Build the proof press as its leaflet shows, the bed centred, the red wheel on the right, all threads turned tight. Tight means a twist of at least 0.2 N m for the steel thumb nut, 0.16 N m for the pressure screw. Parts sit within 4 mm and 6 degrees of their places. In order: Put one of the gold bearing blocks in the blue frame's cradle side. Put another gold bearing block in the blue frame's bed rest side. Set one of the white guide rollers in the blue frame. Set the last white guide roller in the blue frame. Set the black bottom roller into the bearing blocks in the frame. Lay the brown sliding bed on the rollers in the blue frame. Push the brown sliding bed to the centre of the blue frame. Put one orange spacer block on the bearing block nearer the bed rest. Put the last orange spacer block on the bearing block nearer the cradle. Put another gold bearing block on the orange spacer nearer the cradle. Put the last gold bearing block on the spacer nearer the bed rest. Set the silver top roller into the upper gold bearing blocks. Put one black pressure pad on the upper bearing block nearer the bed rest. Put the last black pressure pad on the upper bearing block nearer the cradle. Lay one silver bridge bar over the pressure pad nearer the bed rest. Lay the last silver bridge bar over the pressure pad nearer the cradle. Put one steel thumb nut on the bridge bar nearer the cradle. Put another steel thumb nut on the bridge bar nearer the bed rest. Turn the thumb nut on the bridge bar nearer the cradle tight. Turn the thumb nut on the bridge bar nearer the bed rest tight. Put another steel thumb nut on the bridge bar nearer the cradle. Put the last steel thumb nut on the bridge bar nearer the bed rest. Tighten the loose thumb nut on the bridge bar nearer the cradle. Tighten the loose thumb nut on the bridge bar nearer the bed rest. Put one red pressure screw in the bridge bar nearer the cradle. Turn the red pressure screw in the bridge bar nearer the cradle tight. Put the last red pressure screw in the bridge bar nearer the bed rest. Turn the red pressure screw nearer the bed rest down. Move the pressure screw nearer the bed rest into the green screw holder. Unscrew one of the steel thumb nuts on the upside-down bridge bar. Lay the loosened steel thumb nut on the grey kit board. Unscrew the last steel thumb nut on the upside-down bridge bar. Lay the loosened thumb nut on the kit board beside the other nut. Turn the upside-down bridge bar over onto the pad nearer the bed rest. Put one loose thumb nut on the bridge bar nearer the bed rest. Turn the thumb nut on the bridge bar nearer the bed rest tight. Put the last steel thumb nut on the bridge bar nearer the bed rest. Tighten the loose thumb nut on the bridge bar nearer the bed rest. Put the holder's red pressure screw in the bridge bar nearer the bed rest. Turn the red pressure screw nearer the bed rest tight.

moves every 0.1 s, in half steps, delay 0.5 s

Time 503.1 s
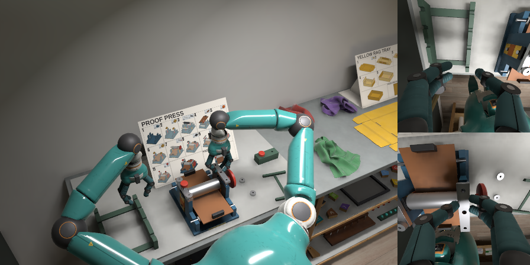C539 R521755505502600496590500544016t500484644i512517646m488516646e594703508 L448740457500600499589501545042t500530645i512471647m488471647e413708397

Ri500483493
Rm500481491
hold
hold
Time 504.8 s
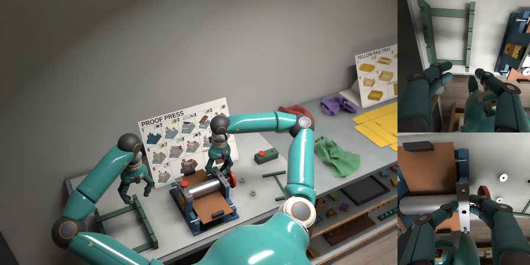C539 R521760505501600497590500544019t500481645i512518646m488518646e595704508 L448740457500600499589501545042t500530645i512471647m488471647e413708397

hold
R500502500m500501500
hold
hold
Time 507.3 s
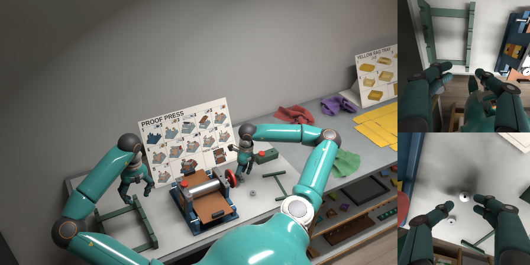C539 R549782524500600500555500583036t500473646i512526646m488526647e621717504 L448740457500600499589501545042t500530645i512471647m488471647e413708397

R500520500t500505500i500496500m500496500
Rt500508497i500494498m500494498
R502500501t500518491i500487494m500487494
R502496501t500526486i500480491m500480491
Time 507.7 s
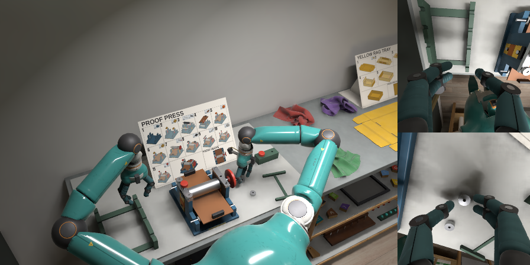C539 R549787524500600500555500584032t500475646i512524646m488524647e620718504 L448740457500600499589501545042t500530645i512471647m488471647e413708397

R500494500t500526486i500479491m500479491
Ri500479491m500479491
hold
hold
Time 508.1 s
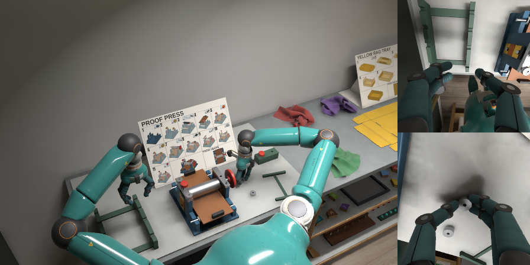C539 R549790524500600500555500584016t500483645i512517646m488516646e620718505 L448740457500600499589501545042t500530645i512471647m488471647e413708397

R500464500500480500500i500479491
R500428500500458500500
R495410497501440498500
R489408495501426498500
R478412490500418500500
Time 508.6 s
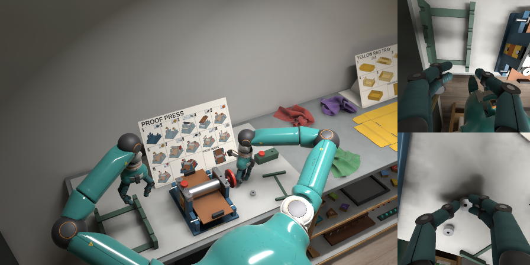C539 R549790524500600500555500584013t500485644i512516646m488515646e620718505 L448740457500600499589501545042t500530645i512471647m488471647e413708397

R469420485500418500500e471474506
R457428479501418498500e457472511
R444436474499416497500e447474515
R430448469498416499500e434478518
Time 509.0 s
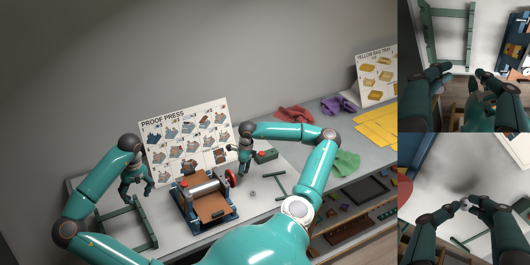C539 R548777524500600500529500596013t500485644i512516646m488515646e620716504 L448740457500600499589501545042t500530645i512471647m488471647e413708397

R423456466500418500500e429478515
R424470464500418500500e428480512
R430482469500422500500
R457510479500444500500
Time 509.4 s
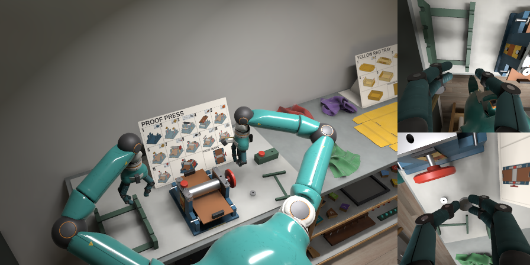C539 R540757520500600500460500592013t500485644i512516646m488515646e611709506 L448740457500600499589501545042t500530645i512471647m488471647e413708397

R482534491500466500500
R495526497499484502500
hold
R500500500
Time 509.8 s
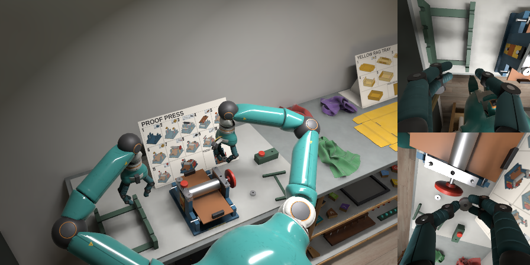C539 R525749514500600500418500557013t500485644i512516646m488515646e598706508 L448740457500600499589501545042t500530645i512471647m488471647e413708397

hold
hold
R499504502
R497508501501500498500
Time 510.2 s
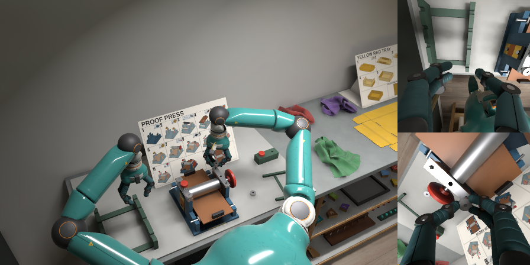C539 R519753511500600499404500529013t500485644i512516646m488515646e593707510 L448740457500600499589501545042t500530645i512471647m488471647e413708397

R496510500
R498508499
R500508500
R500508500
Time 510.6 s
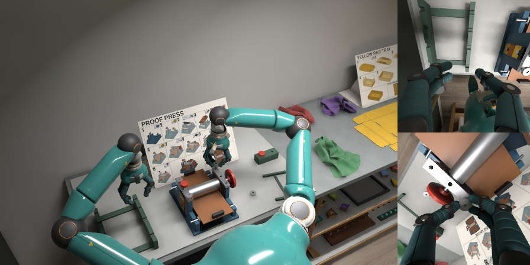C539 R519753511500600499404500529013t500485644i512516646m488515646e593707510 L448740457500600499589501545042t500530645i512471647m488471647e413708397

R500506500
R500504500
R500504500
hold
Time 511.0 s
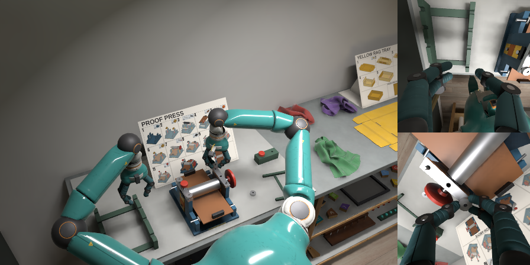C539 R519755511500600500404501529013t500485644i512516646m488515646e592708510 L448740457500600499589501545042t500530645i512471647m488471647e413708397

hold
R498500499500550500500
R496498498500598500500e499484493
R496498498500612500500
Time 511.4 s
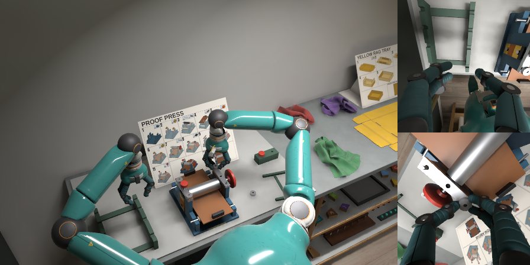C539 R519756511500600500404500529013t500485644i512516646m488515646e592709511 L448740457500600499589501545042t500530645i512471647m488471647e413708397

R496498498499614502500
R496498498499614502500e501486494
R496498500500614500500
R496498500500616500500e497482492
